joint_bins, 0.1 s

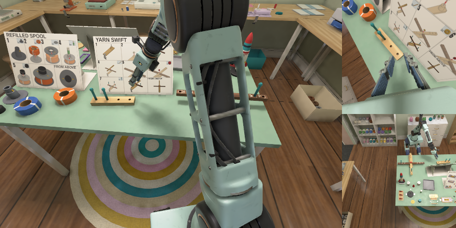R joints -13 30 -8 89 40 46 108, 642 189 156, 30 44 -85, 81 -58 -1, 34. Torso joints 262. Base. Camera -2 122 598, 67 -11 -74, -16 -99 0

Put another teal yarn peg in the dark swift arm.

122 137 130 113 125 134 133 63 128 128 128 128
